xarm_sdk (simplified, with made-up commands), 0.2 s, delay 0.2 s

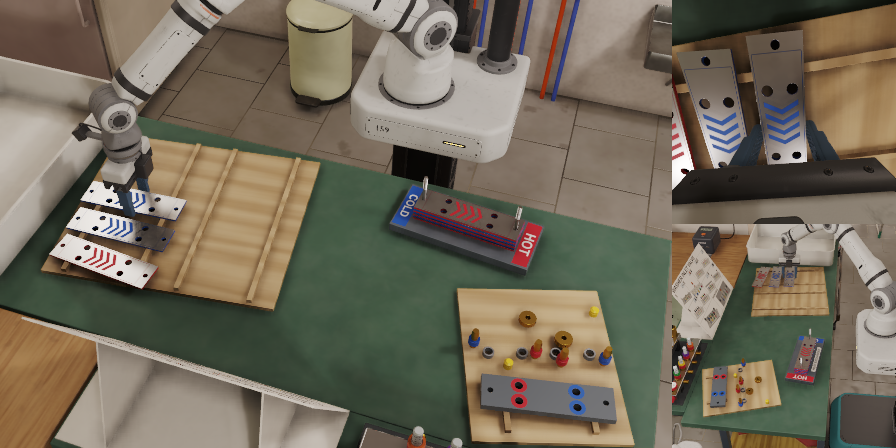R 530 -437 28, 1 0 -100, -100 -5 -1, 54. Base. Camera 1456 284 1156, -64 -22 -74, -32 95 0
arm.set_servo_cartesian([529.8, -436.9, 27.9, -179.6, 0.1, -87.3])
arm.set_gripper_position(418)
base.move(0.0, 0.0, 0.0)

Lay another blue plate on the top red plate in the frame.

arm.set_servo_cartesian([526.3, -422.2, 65.9, -179.7, 0.1, -83.5])
arm.set_gripper_position(310)
base.move(-0.1, 0.0, 0.0)
